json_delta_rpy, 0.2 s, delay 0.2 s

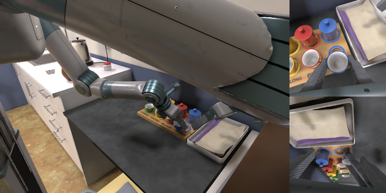R 650 -181 912, 0 60 -80, -100 0 0, 128. L 593 -67 850, 56 9 -82, 15 -99 0, 58. Base. Camera 187 -599 1331, 36 82 -45, 91 -42 -4

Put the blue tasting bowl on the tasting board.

{"left": {"position": {"x": 10.6, "y": 3.1, "z": -2.6}, "rotation": {"roll": -0.3, "pitch": 0.3, "yaw": 0.1}, "grip": 0.43}}
